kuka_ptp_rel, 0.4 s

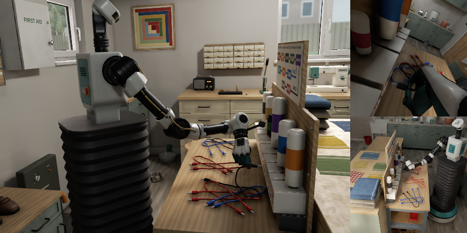R joints 33 11 55 -26 -107 137, 460 -447 70, 14 -20 -97, -81 -59 0, 0, tips 18 36 105, 19 52 108, 7 45 62, -10 43 56, -22 42 51. Torso joints 425. Base. Camera -472 -1286 593, 53 82 -22, 83 -55 -4

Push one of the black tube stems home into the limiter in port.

PTP_REL {A1 1.20, A2 0.36, A3 -1.96, A4 0.08, A5 1.09, A6 -0.42}
